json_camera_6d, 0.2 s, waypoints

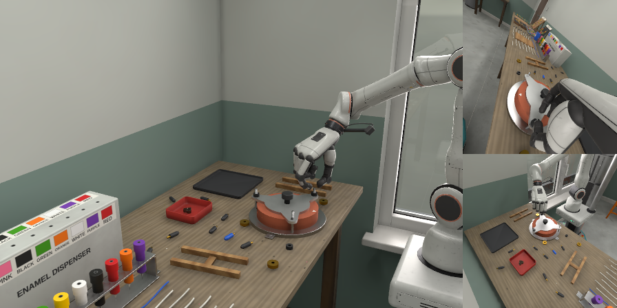R 263 110 1405, -4 96 29, -87 11 -48, 9, tips 24 45 155, 25 89 157, 9 62 105, -14 57 94, -30 56 84. Base. Camera 648, -1 -94 -33
{"arm": {"position": [0.263, 0.110, 1.405], "rotation": [0.493, 0.272, -0.826, -0.869, 0.111, -0.482], "gripper": 0.009, "thumb": [0.024, 0.045, 0.155], "index": [0.025, 0.089, 0.157], "middle": [0.009, 0.062, 0.105], "ring": [-0.014, 0.057, 0.094], "little": [-0.030, 0.056, 0.084]}, "base": [0.000, 0.000, 0.000]}

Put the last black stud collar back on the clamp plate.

{"arm": {"position": [0.251, 0.106, 1.374], "rotation": [0.521, 0.264, -0.812, -0.853, 0.120, -0.508], "gripper": 0.009, "thumb": [0.024, 0.045, 0.155], "index": [0.025, 0.089, 0.157], "middle": [0.009, 0.062, 0.105], "ring": [-0.014, 0.058, 0.093], "little": [-0.030, 0.056, 0.085]}, "base": [0.000, 0.000, 0.000]}
